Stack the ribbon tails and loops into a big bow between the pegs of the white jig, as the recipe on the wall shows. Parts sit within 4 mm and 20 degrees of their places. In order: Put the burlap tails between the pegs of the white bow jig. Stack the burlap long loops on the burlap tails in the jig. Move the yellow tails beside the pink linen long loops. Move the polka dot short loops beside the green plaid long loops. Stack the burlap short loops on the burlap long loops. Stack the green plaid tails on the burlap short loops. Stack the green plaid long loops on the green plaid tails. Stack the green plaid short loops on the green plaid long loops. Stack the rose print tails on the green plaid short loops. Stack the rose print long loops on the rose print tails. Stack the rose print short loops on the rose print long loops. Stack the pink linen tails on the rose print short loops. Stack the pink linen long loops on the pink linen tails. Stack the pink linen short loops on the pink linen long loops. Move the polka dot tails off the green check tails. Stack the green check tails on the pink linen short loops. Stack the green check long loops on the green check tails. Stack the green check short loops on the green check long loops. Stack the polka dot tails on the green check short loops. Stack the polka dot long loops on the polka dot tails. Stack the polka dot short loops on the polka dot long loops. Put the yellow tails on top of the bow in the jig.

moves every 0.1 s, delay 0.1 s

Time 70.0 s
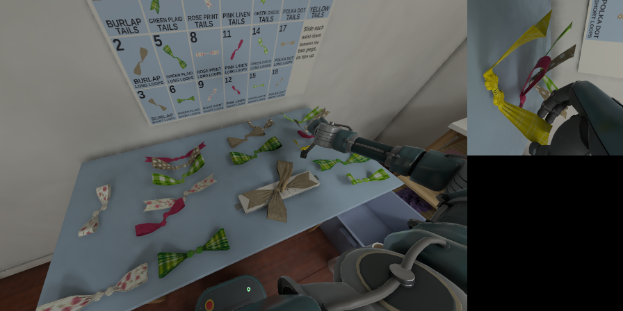C549 R603623382572563528463500593033t515520624i523569625m506568625r490543556l478542551e614562278 E483549

hold
hold
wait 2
R499500499t500511498i500494499m500495499
Rt500504500i500498500m500498500
Rt500499500i500501500m500501500
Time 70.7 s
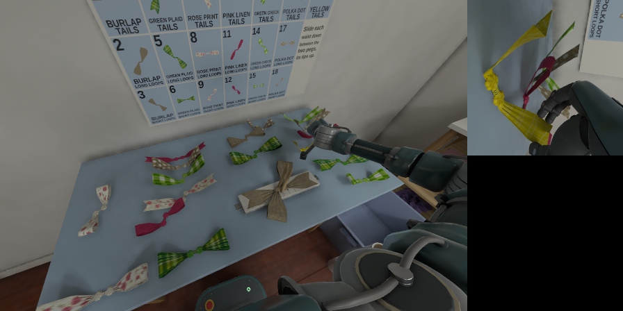C549 R603625382572563529463500593033t515520624i523569625m506569625r490543556l478542551e614562278 E483549

Rt500499500
R499498499t500499500i500502500m500502500
R499496499t500498500i500503500m500502500
R499493499t500495500i500507500m500507500r500499501l500499501
R499489499t500490500i500512500m500513500r500499502
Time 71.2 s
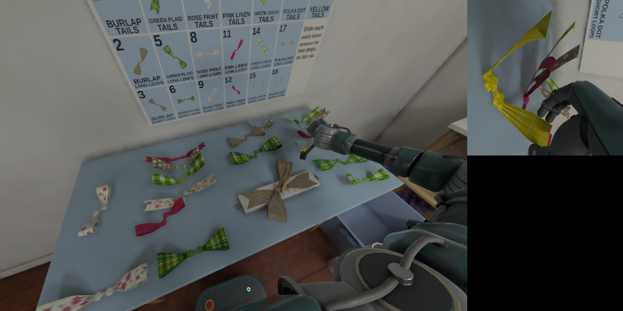C549 R603624382572563529463500593038t515518624i524571625m506571625r490543556l478542551e614562278 E483549

R494482503t500490500i500513500m500513500r500498506l501498505
R486476507t500494500m500509500r500499504l501499504
R476472513498499501500r500499506
R469470519495499502500r500499505l501499503
R462473524492498505500
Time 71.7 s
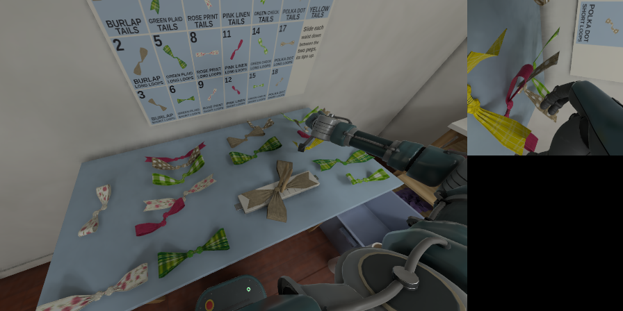C549 R598615386572564528463501593063t514507625i524586625m506586626r490541561l478540555e612562281 E483549

R457476528490498506500l501499502e472505539
R454481529489497507500r500500501l500500502
R452485530489497507500
R452494530488497507500
R452501530488497506500
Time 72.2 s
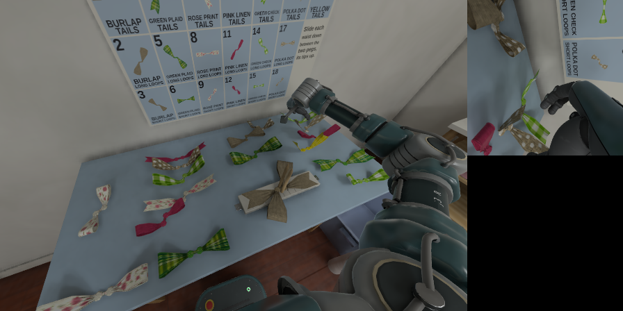C549 R576605401563575518459513590064t514507624i524586625m506586626r490540566l479538559e598565300 E483549

R456514528489497506500
R460524525490498505500
R469528519493499503500
R477525513497499502500
R488520507
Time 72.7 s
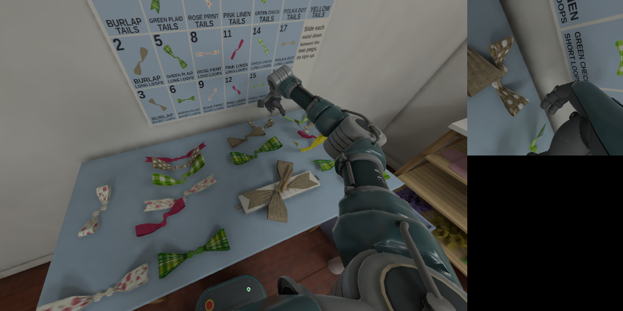C549 R555613415555583505454526585064t514507624i524586625m506586626r490540566l478539559e572567317 E483549

R494514502
R497507500
hold
hold
hold
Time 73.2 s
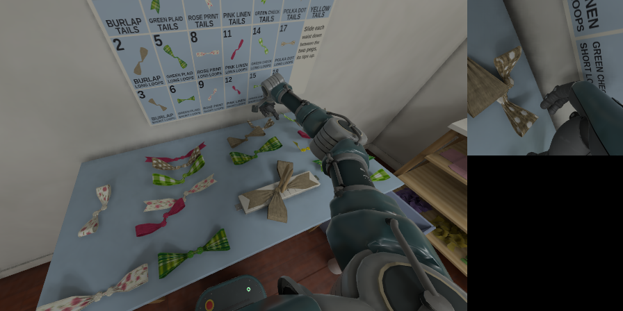C549 R551620417554584505453525584064t515507624i524586625m506586626r490540566l478539559e566569319 E483549

R500499498
hold
R500499498
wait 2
R499508498t500505500i500495500m500495500
R499517498
R499521498i500495500m500495500
R499517499t500504500i500495500m500495500
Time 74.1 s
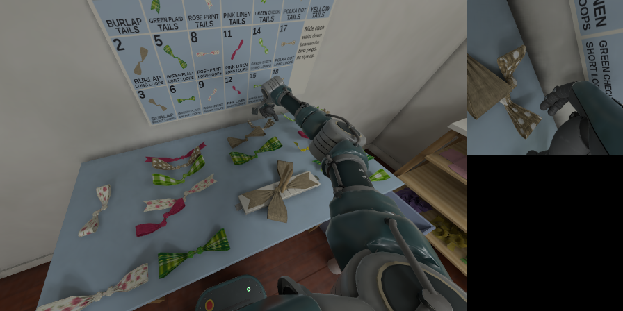C549 R551623417554584505453525585057t515511625i524582625m506583626r490540566l478539559e566571319 E483549

R499511498t500504500i500495500m500495500
R500505498t500504500i500495500m500494500
R500501498t500504500i500495500m500494500
Rt500504500i500495500m500494500
Rt500504500i500495500m500494500
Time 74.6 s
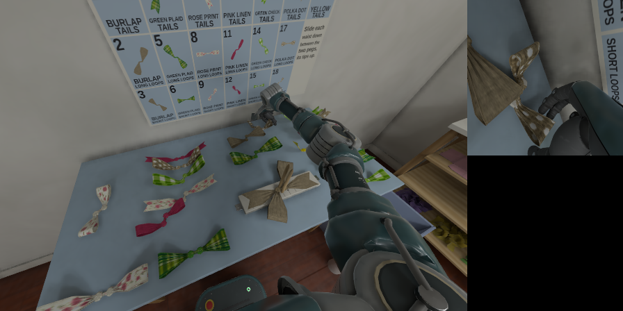C549 R551629417554584505453525585044t515516625i524575626m506574626r490540566l478539559e565573318 E483549

Rt500504500i500495500m500494500
Rt500500499i500495500m500499500
Ri500497500
Rt501512498i499496499m500494498r500500499l500501499
Rt502524496i499491498m500488496r500500497l501501498
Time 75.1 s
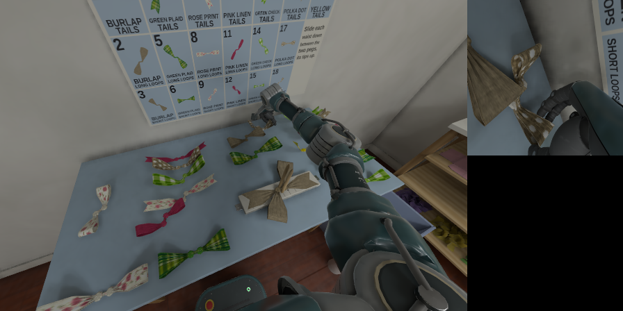C549 R551629417554584505453525585038t515516624i524569626m506570626r490540566l478539559e565574318 E483549

Rt503531492i498487496m499485494l501501497
Ri499486496r500500497
Rt502529492i498485496m499483494r500500497l500500498
Rr500500497l500500498
R499498498m500484494r500500497l500501498
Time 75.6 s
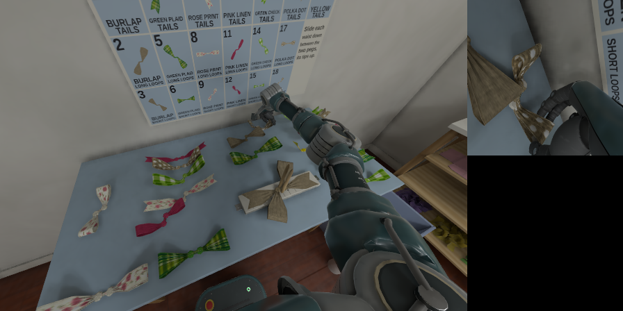C549 R551629417554584505453525585033t515521624i524568625m506569625r490540562l479540556e565573318 E483549

R499494498i499486496r500500497l501501498
R498488498
R492483496t503530491r500501498l500501498
R482481494e497491503
R468482490e494491503
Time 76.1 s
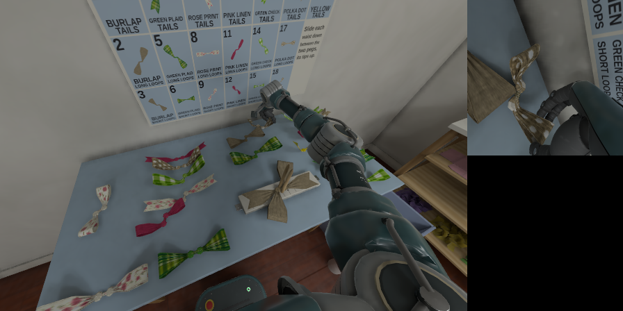C549 R550625417554584505453525585032t514520624i524567625m507568626r490541558l479541553e565572318 E483549

R458484488501499500500r499501499l500500499
R449485485502498500500
R444485484502498500500
R441490483502498500500t504530491r500501499
R443497483502498500500
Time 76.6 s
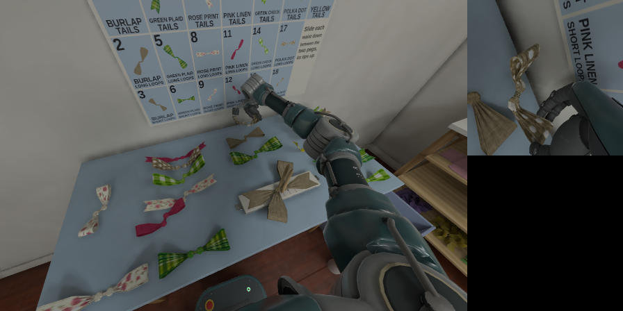C549 R528617412554584508451523584032t514520624i524567625m507568626r490542557l478541551e561570320 E483549

R453507486502499500500
R466515489501499500500
R479517493
R489513496
R496507498
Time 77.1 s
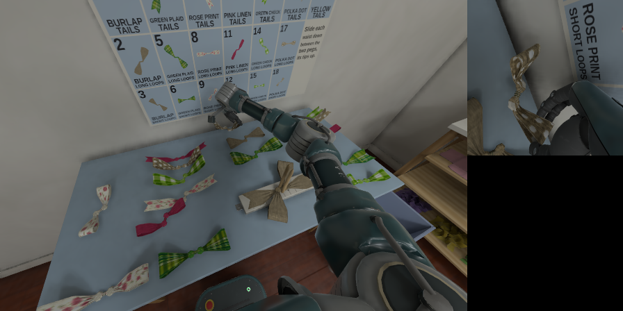C549 R506621406554583512449521583032t515520624i524567625m507568626r490543556l478541551e551573322 E483549

hold
hold
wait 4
R499498499
hold
hold
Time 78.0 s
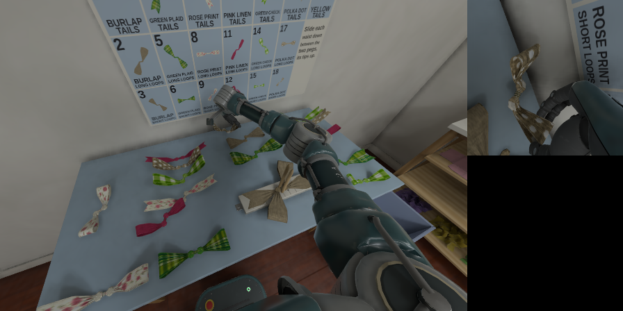C549 R505623406554583512449521583032t515520624i524567625m507568626r490543556l478541551e549574322 E483549

hold
R500505498502500500500
R500510497503500501500e504503499
R500512497503500501500
R500510498
R499508498501500500500
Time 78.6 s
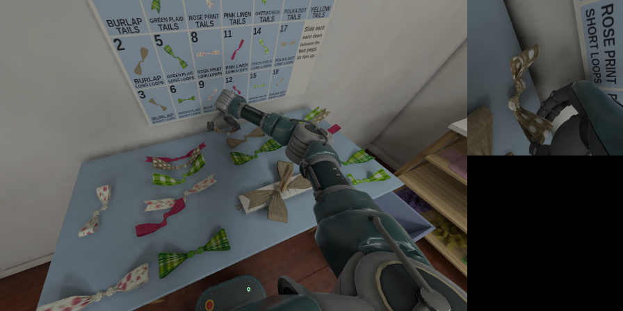C549 R505626406553584514449518584032t515520624i524567625m507568626r490543556l478541551e551575321 E483549

R499505498
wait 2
R500499499
hold
Rt503523494i499490497m499488495
Rt501508499i500496499m500496499
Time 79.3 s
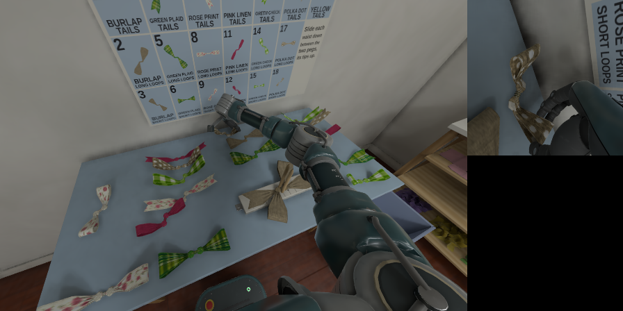C549 R505629406553583515449517584032t515520624i524568625m507568626r490543556l478541551e551576321 E483549

R499500498t500499500i500501500m500501500
Rt500499500i500501500m500501500
Rt500499500i500502500m500502500
R499498499t500499500i500502500m500502500
R499496499t500496500i500506500m500507500r500499501l500499501
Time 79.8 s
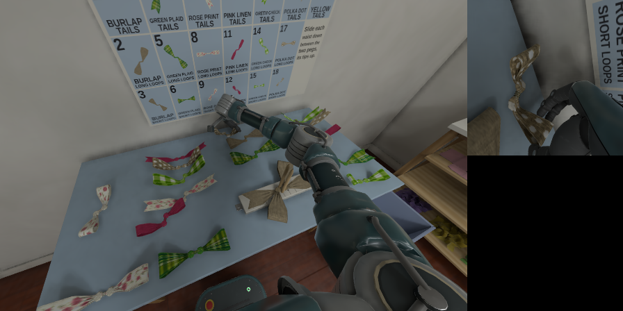C549 R505629406553583515449517584038t515518625i524570626m507571626r490543556l478541551e551576321 E483549

R500492499t500492500i499511500m500511500r500497503l501498503
R501487498t500488500i499515500m500514500r500498506l501498505
R505479498t500485500i500517500m499516499l500499503
R510472499500501502500t500491500r500500503l500500502
R522470499499505509500r500500502l500500502
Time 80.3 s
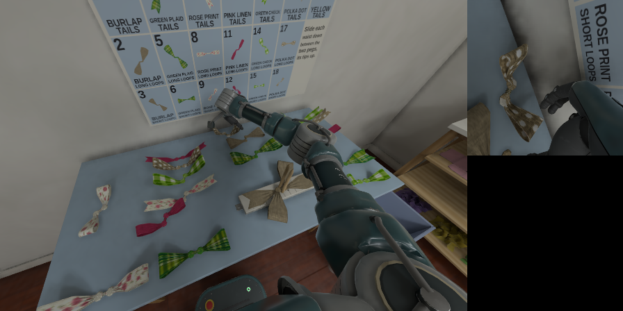C549 R507623406553584515449517584071t515503625i524589626m506590626r490540562l478539555e552574321 E483549

R533476499498509516500m500501500r500500502
R542496499498512521500r500500502
R543515498499513523500r500500502l501500502
R541521498500511520500r500500502e538512482
R534516498500507514500
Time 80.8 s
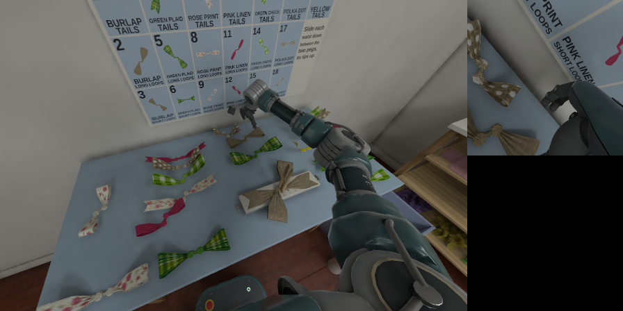C549 R524620405525597506461504592076t515501625i524593626m506592625r490540565l479539558e570575316 E483549

R523511498500504507500l500500501
R512510498
R504506499
hold
hold
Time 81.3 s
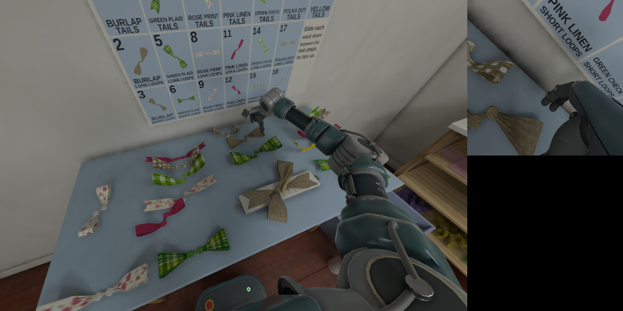C549 R533626405516599505466501594076t515501625i524593626m506592625r490540566l479539559e579578311 E483549

hold
R498508497t500504500i500496500m500495500
R497517495
R497521495m500495500
R498517497t500504500i500496500m500495500
R498511498m500495500
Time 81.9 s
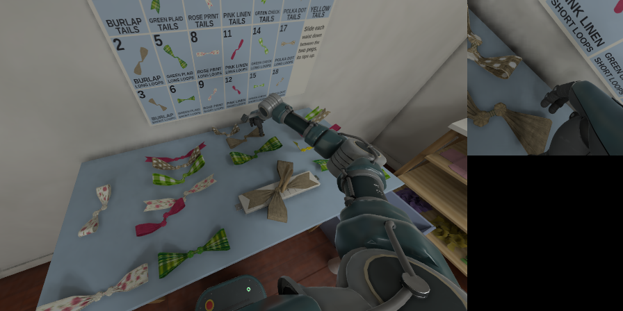C549 R532631404516599505466501594069t515505625i524589626m506588625r490540566l479539559e579580310 E483549

R499506498t500504500i500496500m500495500
Rt500504500i500496500m500495500
Ri500496500m500495500
Rt500504500i500496500m500495500
R499499499t500504500i500495500m500495500
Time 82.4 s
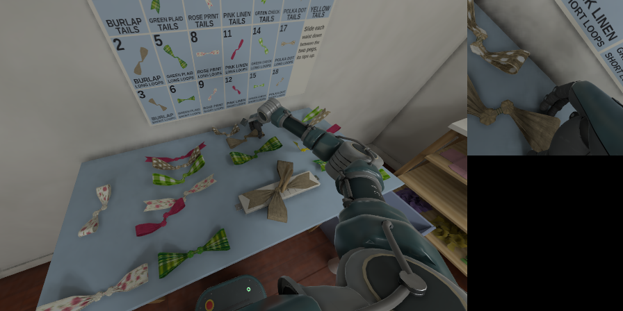C549 R532635404516599505466501594056t515510625i524583626m506580625r490540566l479539559e578581310 E483549

Rt500504500i500495500m500495500
Rt500504500i500495500m500495500
Rt500499500i500494500m500499500
Ri500494500
Ri500494500
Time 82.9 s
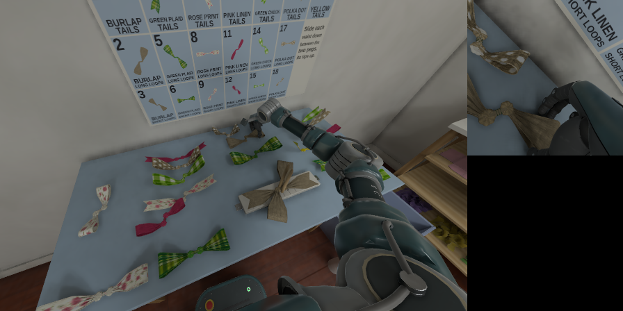C549 R532635404517599505466501594047t515513625i524575626m506575626r490540566l479539559e578581310 E483549

Ri500494500
Ri500494500
Ri500493500
Rt500507499i499497499m500497499
Rt501519498i499493498m500492498r500501498l500500498
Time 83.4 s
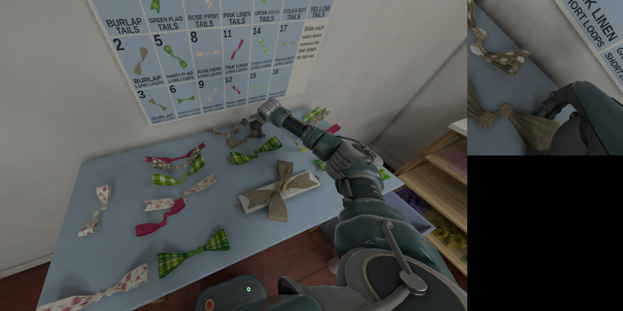C549 R532635404516599505466501594045t515511625i524567626m506575626r490540566l479539559e578581310 E483549

Rt502530494i498489496m500487496r500500497l501500497
Rt503530494i498486496m500487496r500500497
Rt503531493i498483495m499485495r500500497l501501497
Rm499484495r500500497
Rr500500497l500501498
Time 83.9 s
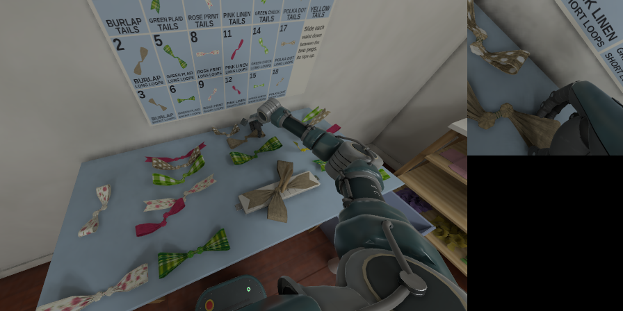C549 R532635404517599505466501594040t515515624i524566626m506573625r490540562l479539556e578581310 E483549

Rm500486496r500500497l500500498
hold
R499498499i497485495r500501497l500501498
R499493499
R499487498
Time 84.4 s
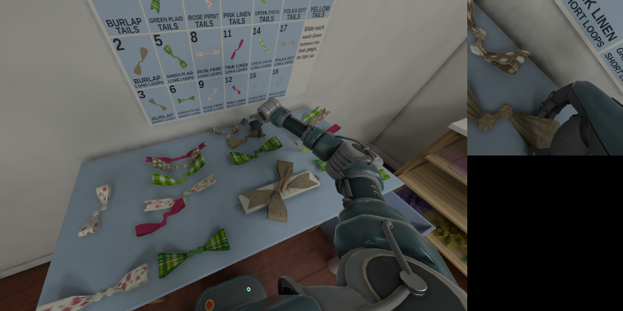C549 R532635404517598505466501594039t515514625i524566626m507572625r490541558l479541552e578581310 E483549

R500479494m499486495r500501499l500501499
R500472489500499500500
R499464482500493500500
R499458477500486500500t504531492r499501499
R500459476500477500500e522482491
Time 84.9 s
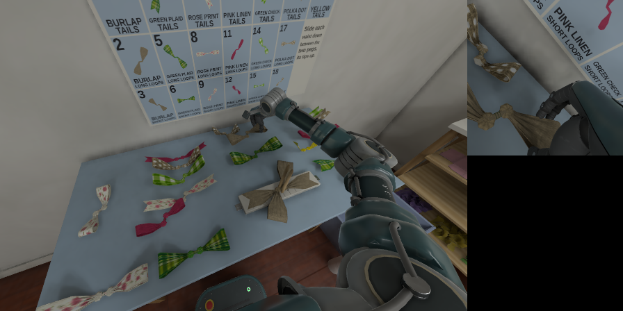C549 R531621399516599506460501592039t515514625i524566626m507572625r490542556l478542551e583577309 E483549

R501463477500471500500e521482490
R500467477500468500500
R500470475500467500500
R500473473500467500500
R500474472499467500500
